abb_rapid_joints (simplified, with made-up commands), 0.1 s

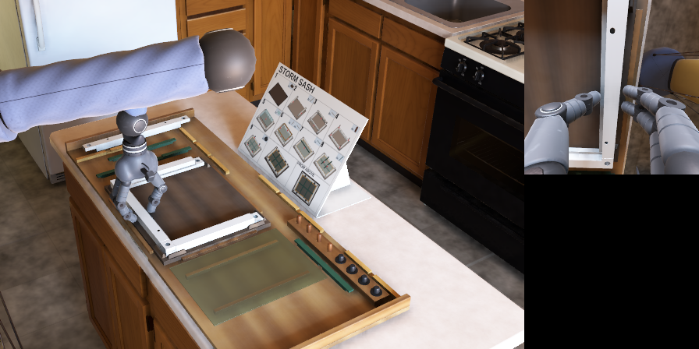R joints 101 28 -121 127 -63 -7 8, 547 -92 53, -1 0 -100, -100 5 1, 36, tips 0 -30 177, 15 28 178, -15 28 178. Torso joints 837. Base. Camera -60 -1521 1150, 48 69 -54, 82 -57 1
MoveAbsJ [101.3,27.6,-121.4,127.3,-63.1,-6.9,7.9], v10, fine, tool0;
g_MoveTo 35.8;
Set_thumb [0.0,-30.0,176.9];
Set_index [15.2,28.3,178.4];
Set_middle [-15.2,28.4,178.4];
Set_torso [837.1];
Set_base [0.0,0.0,0.0];

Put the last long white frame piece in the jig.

MoveAbsJ [102.6,27.4,-120.4,128.0,-64.1,-5.5,9.7], v80, fine, tool0;
g_MoveTo 36.2;
Set_thumb [0.0,-30.1,176.8];
Set_index [15.2,29.2,178.3];
Set_middle [-15.2,29.3,178.4];
